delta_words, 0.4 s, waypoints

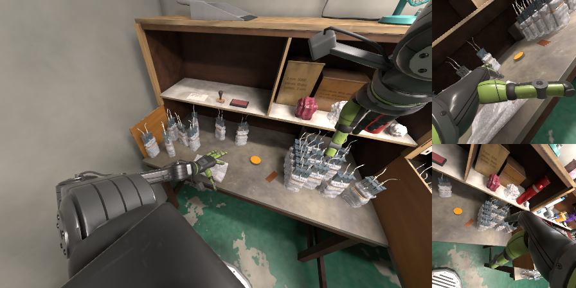R 258 205 230, 0 100 0, 68 0 74, 96, tips 15 -12 123, 21 106 124, 4 106 125, -13 107 122, -28 104 102. L -5 617 444, 32 91 26, -68 42 -60, 96, tips 113 13 57, 21 -103 125, 4 -153 102, -17 -142 101, -38 -123 85. Camera 1417, 0 69 72, 100 0 0

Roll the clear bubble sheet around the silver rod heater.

R right 0 tipaway 0 L left 34 up 35 away 29 tipnear 13 ccw 22 tipleft 10t503497495i500497499m500500500r499497496l500500500
